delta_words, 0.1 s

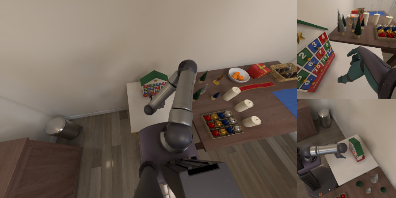R 89 788 441, -12 77 63, 98 0 19, 58, tips 15 -3 125, 15 96 125, 7 44 74, -10 40 66, -21 39 59. Base. Camera 934, 0 87 50, 100 0 0

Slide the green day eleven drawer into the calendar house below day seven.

done
